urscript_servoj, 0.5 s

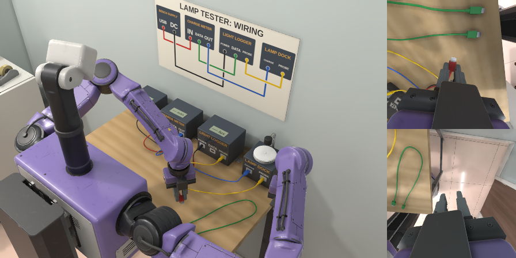R joints 155 90 38 115 -38 -129 55, 404 -421 156, 0 0 -100, 29 -96 0, 26. L joints 116 -1 72 106 -47 -78 -6, 322 -99 69, 1 -1 -100, -81 59 -1, 15. Torso joints 718. Base. Camera -326 -681 1104, 59 48 -65, 63 -78 0
servoj([2.7103, 1.5759, 0.6709, 2.0141, -0.6637, -2.2476, 0.9647]) # right
rq_move(186) # right
servoj([2.0171, -0.0116, 1.2506, 1.8473, -0.8179, -1.3696, -0.1021]) # left
rq_move(213) # left
set_torso([0.718])
set_base([0.000, 0.000, 0.0000])

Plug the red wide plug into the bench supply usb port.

servoj([2.7102, 1.5760, 0.6710, 2.0152, -0.6647, -2.2476, 0.9655]) # right
servoj([2.2158, 0.4026, 1.0805, 2.2546, -0.8383, -1.2580, 0.2372]) # left
rq_move(232) # left
set_base([0.000, 0.000, -0.0001])
